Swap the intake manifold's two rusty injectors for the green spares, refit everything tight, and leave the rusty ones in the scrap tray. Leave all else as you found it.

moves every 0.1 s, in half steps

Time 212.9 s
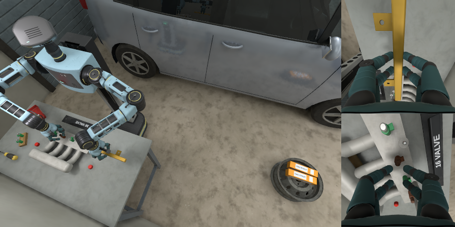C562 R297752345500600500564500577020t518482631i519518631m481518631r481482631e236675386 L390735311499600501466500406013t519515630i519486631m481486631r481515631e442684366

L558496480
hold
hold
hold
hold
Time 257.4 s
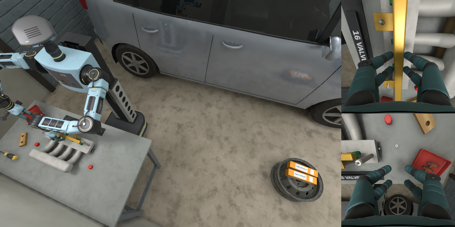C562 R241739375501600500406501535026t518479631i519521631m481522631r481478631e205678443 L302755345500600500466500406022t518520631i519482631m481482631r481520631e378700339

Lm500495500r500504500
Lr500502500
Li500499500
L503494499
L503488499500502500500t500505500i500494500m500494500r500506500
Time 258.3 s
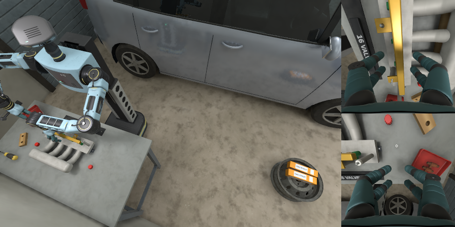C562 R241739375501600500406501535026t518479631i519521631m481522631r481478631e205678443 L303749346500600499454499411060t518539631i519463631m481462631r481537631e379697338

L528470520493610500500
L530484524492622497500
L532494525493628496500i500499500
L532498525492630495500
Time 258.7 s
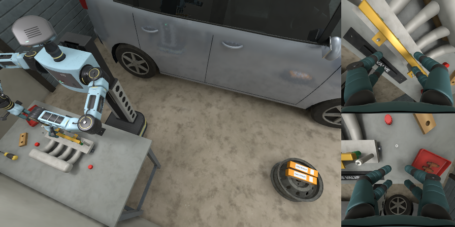C562 R241739375501600500406501535026t518479631i519521631m481522631r481478631e205678443 L307745349499600495409497460063t518540631i519461631m481461631r481540631e383693337

L533500523492630495500
L533502523490630494500
L533500523489630491500
L533502523488632490500
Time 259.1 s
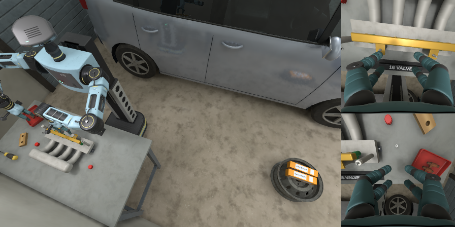C562 R241739375501600500406501535026t518479631i519521631m481522631r481478631e205678443 L312745353497600491406500534063t518540631i519460631m481461631r481540631e387691336

L530502524489630488500
L530502524489630488500
L530504524488630485500
L531506522483630485500
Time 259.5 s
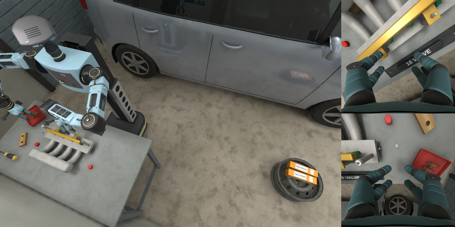C562 R241739375501600500406501535026t518479631i519521631m481522631r481478631e205678443 L317746357495599486456510589063t518540631i519460631m481461631r481540631e390688336

L531508522482630484500
L530512519478628482500e509476501
L529518518475628480500e502474501
L526526514470626476500
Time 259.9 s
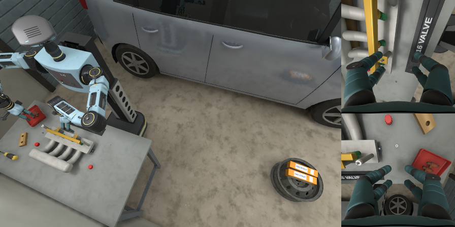C562 R241739375501600500406501535026t518479631i519521631m481522631r481478631e205677443 L321748360492597479530523593063t518540631i519460631m481461631r481540631e392684336

L524536510462626474500
L522548507454622471500
L518562502445618468500
L517574496438612463500
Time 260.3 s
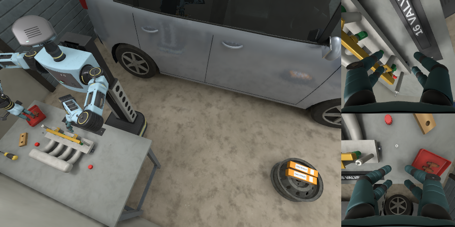C562 R241739375500600500406501535026t518479631i519521631m481522631r481478631e205678443 L325756361487592462586530542063t518540631i519460631m481460631r481540631e388681336

L514582492433606460500
L513582491432596457500
L509568494441576463500
L506550494454554471500
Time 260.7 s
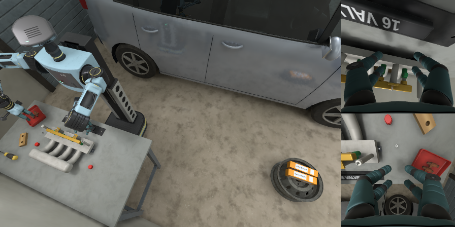C562 R241739375500600500406500535026t518479631i519521631m481522631r481478631e205678442 L326769359479576439597510479063t518540631i519460631m481460631r481540631e369684338

L504528498473530483500
hold
hold
hold
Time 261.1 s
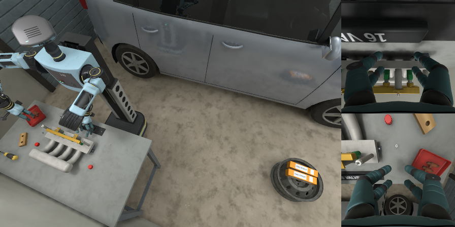C562 R241739375501600500406501535026t518479631i519521631m481522631r481478631e205678442 L327772358476571433594500466063t518540631i519460631m481460631r481540631e362686340

L502500501500500500500
hold
L506500499497498501500
L514500497494492501500
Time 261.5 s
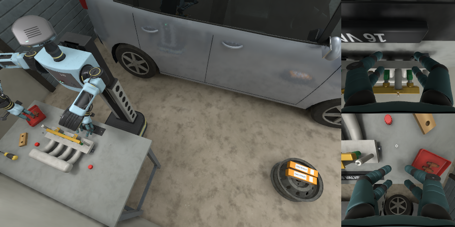C562 R241739375501600500406501535026t518479631i519521631m481522631r481478631e205678443 L327773358476570433594499466063t518540631i519460631m481460631r481540631e362686340

L523500493488486504500
L534502491482478505500
L537502490480476506500e483536513
L533502492481478507500e478526512
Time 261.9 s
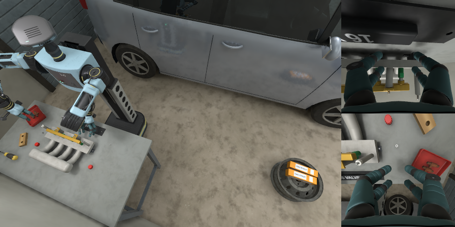C562 R241739375501600500406501535026t518479631i519521631m481522631r481478631e205678443 L332773356483563424597499478063t518540631i519460631m481460631r481540631e360690341

L523500493485486505500e478514512
hold
L507500500
hold
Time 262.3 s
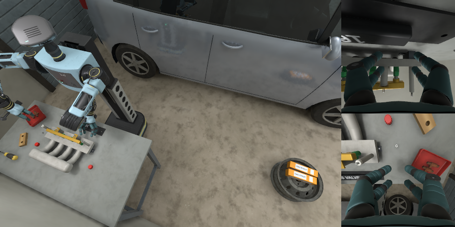C562 R241739375501600500406501535026t518479631i519521631m481522631r481478631e205677442 L334773355486559420598500482063t518540631i519460631m481460631r481540631e358692342

hold
hold
L501494503507496500500e502484497
L499488506517494499500
L496480510530488498500
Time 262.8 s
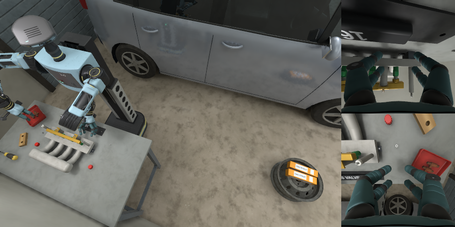C562 R241739375501600500406501535026t518479631i519521631m481522631r481478631e205678442 L334772356488563424599500484063t518540631i519460631m481460631r481540631e358690342

L497474512542484498500
L503470511549478500500
L509470508553472505500
L524472503556464512500
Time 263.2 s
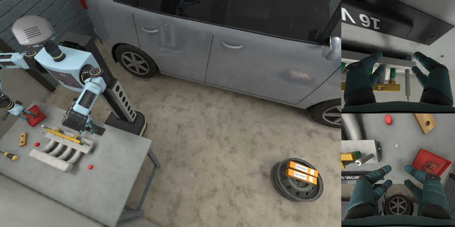C562 R241739375501600500406501535026t518479631i519521631m481522631r481478631e205678442 L334768358496582443600504499063t518540631i519460631m481460631r481540631e370681338

L538476496559454518500
L558480487559440523500
L573484477558426527500e722504531
L588488468554410527500e733528561
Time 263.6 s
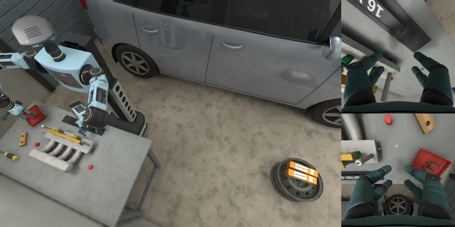C562 R241739375501600500406501535026t518479631i519521631m481522631r481478631e205678443 L344765356499596473592512536063t518540631i519460631m481460631r481540631e399675338

L593492464547402523500e715550586
L574496473531424515500e653560584
L543498484517458506500e589562561
Le545560538
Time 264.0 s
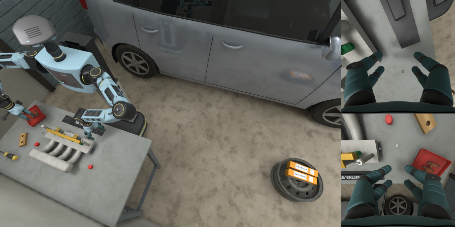C562 R241739375500600500406500535026t518479631i519521631m481522631r481478631e205678443 L355764353497600491570509571063t518540631i519460631m481460631r481540631e428685351

Le523558527
L503500499498498499500e516558524
Le513556525
Le510554525
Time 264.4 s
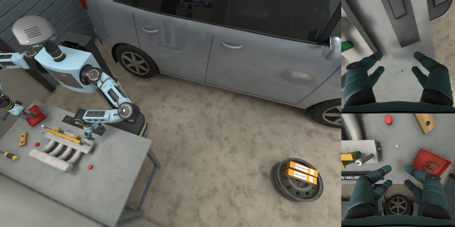C562 R241739375501600500406501535026t518479631i519521631m481522631r481478631e205678442 L355764352498600491569508572063t518540631i519460631m481460631r481540631e431694355

Le507554526
Le506554528
Le504556528
Le501558532
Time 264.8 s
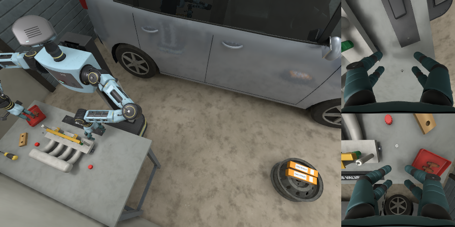C562 R241739375501600500406501535026t518479631i519521631m481522631r481478631e205678442 L355764352497600491569508572063t518540631i519460631m481460631r481540631e433703360

L501500503e499562535
L512500496502488501500t500508500i500491500m500491500r500508500e506550539
L545502481506450501500t500520500i500480500m500479500r500520500e533506542
L580502463511410505500t500522500i500475500m500475500r500525500
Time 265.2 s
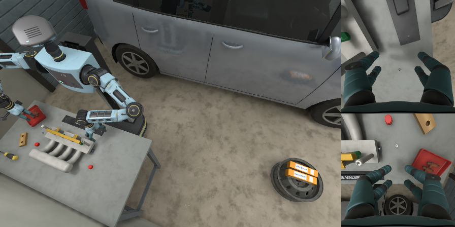C562 R241739375501600500406501535026t518479631i519521631m481522631r481478631e205678442 L359764351498600493557507582088t518553632i519448632m481448632r481551632e434711366

L603502453511382505500t500518499
L612502453510372504500
L616502457508370503500
L621502470506370501500
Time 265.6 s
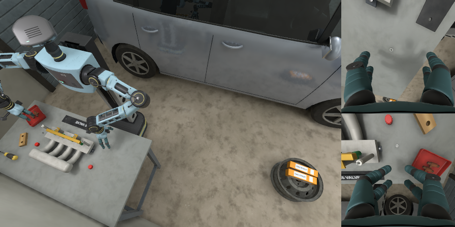C562 R241739375500600500406500535026t518479631i519521631m481522631r481478631e205678442 L378765343499600498488502599112t518566631i519434631m481434631r481566631e445694373

L626502484504368500500
L632502500503368499500
L640502517503368499500e498352556
L647502533501368498500e489366562
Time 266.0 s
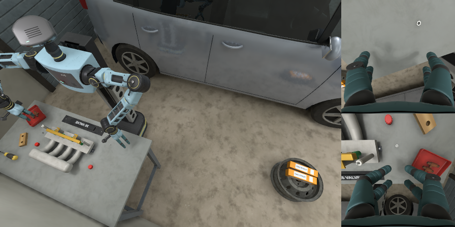C562 R241739375500600500406500535026t518479631i519521631m481522631r481478631e205678442 L400766344499600500422499563112t518566631i519434631m481434631r481566631e448668381

L653502549501368498500e484384568
L657502558500368500500
L658504564500370500500
L657504563501370498500
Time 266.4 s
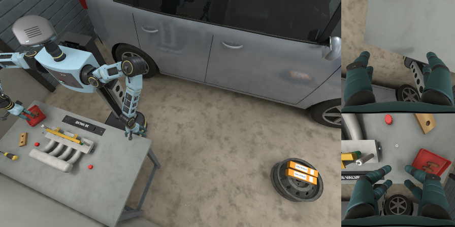C562 R241739375500600500406500535026t518479631i519521631m481522631r481478631e205678442 L426767354499600500400499491112t518566631i519434631m481434631r481566631e445650392

L652508567501370498500
L642518571501370498500
L621534581501370498500
L597556589501370498500
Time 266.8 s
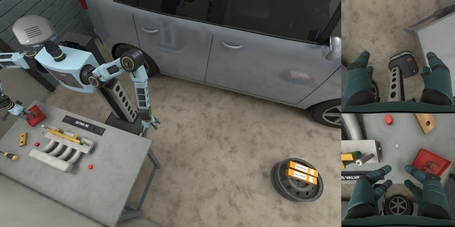C562 R241739375501600500406501535026t518479631i519521631m481522631r481478631e205678442 L448771366498600499435499424112t518566631i519434631m481434631r481566631e444646399

L566584594501370498500
L542608588502372497500
L520632567502378497500
L502648546503382499500
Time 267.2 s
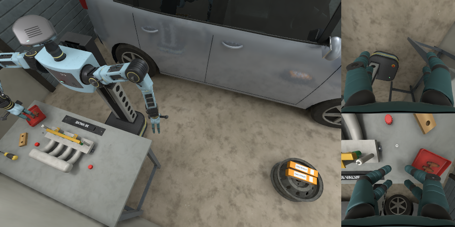C562 R241739375500600500406501535026t518479631i519521631m481522631r481478631e205678442 L456789379500600500504500400112t518566631i519434631m481434631r481566631e447656390

L492660528502388501500
L488654519500398500500
L489628514500418500500
L490592512500442500500
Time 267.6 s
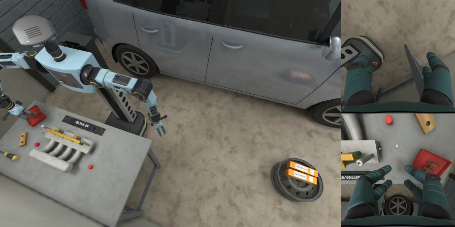C562 R241739375500600500406500535026t518479631i519521631m481522631r481478631e205678442 L454813381499600500556500417112t518566631i519434631m481434631r481566631e450680381

L492552509500466500500
hold
hold
hold
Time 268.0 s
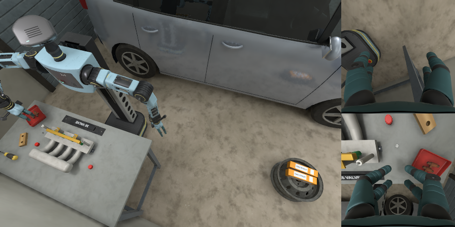C562 R241739375500600500406500535026t518479631i519521631m481522631r481478631e205677442 L454818382500600500565500424112t518566631i519434631m481434631r481566631e450686382

hold
hold
L499500502499460502500
L499500502499420502500
L499498502499388502500
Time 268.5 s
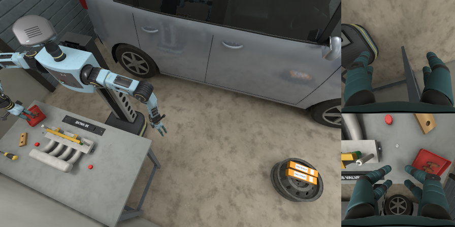C562 R241739375500600500406500535026t518479631i519521631m481522631r481478631e205678442 L454818382499600500578500437112t518566631i519434631m481434631r481566631e450686382

L499498502499378502500
L499498502499376502500
L499500502499376502500
L501500503501376503500
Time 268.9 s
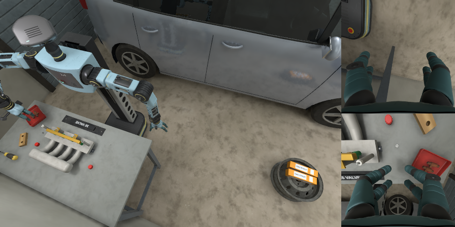C562 R241739375500600500406500535026t518479631i519521631m481522631r481478631e205677442 L453818382500600499600500503112t518566631i519434631m481434631r481566631e450686382

L501500503501376503500
L501498503499376502500
L501498503499376502500
L502498501499376502500
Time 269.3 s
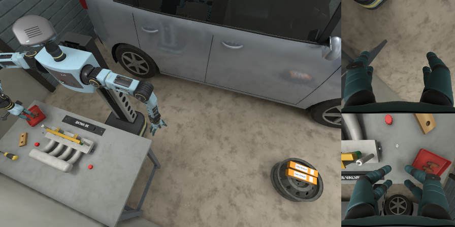C562 R241739375500600500406500535026t518479631i519521631m481522631r481478631e205678442 L453818382500600500573500569112t518566631i519434631m481434631r481566631e450686382

L500500500499382502500
L499500502500416500500
L499500502
L501500503500484500500
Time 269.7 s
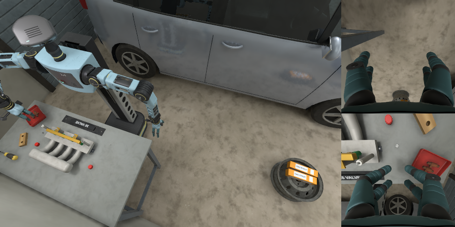C562 R241739375500600500406500535026t518479631i519521631m481522631r481478631e205678442 L453818382500600500527500596112t518566631i519434631m481434631r481566631e450686383

hold
hold
L499498502
R496500491498506499500t500488500i500512500m500512500r500488500 L500498504499510502500
